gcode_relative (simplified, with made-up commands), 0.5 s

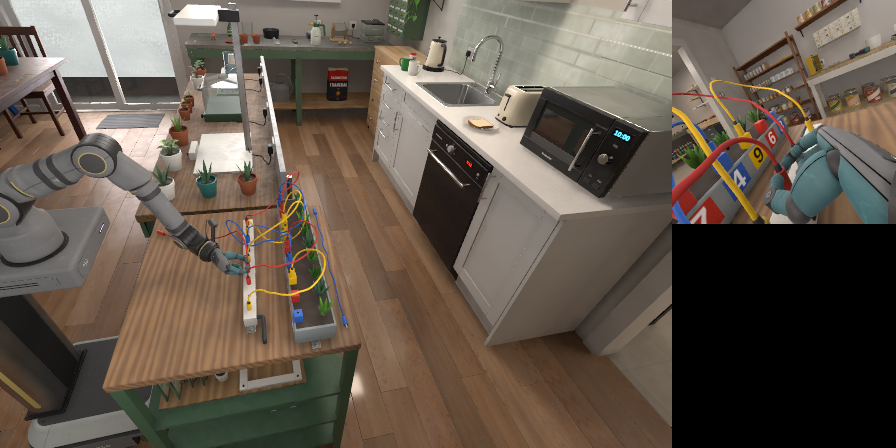R 622 -113 861, 94 -3 -33, -3 -100 2, 3, tips 16 27 90, 16 48 91, 6 38 53. Base. Camera 665 -833 1595, 22 75 -63, 97 -24 6

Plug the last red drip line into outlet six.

G91 G1 X-0.2 Y0.7 Z-6.9 A0.0 B0.0 C0.0 S0.0
M100 (thumb) -0.4 3.1 -1.9
M100 (index) 0.6 -3.1 -2.1
